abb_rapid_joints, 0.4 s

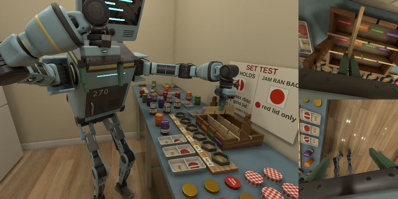R joints 136 36 -73 94 -73 115 -116, 489 -192 342, 0 0 -100, 0 -100 0, 110. L joints 110 49 -70 64 83 -100 73, 602 433 127, -5 -6 -100, 86 -50 -1, 5. Torso joints 374. Base. Camera 964 -405 460, -72 61 -32, 65 76 -1
T_ROB_R: MoveAbsJ [135.7,36.4,-72.8,94.4,-73.4,114.9,-116.2], vmax, fine, tool0;
T_ROB_R: g_MoveTo 110.0;
T_ROB_L: MoveAbsJ [110.0,49.1,-70.1,63.8,82.8,-100.3,73.3], vmax, fine, tool0;
T_ROB_L: g_MoveTo 4.9;
Set_torso [373.7];
Set_base [0.0,0.0,0.0];

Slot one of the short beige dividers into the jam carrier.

T_ROB_L: MoveAbsJ [107.6,49.7,-69.4,63.5,83.6,-98.3,72.4], vmax, fine, tool0;
T_ROB_L: g_MoveTo 0.2;
Set_base [-0.2,0.1,0.0];
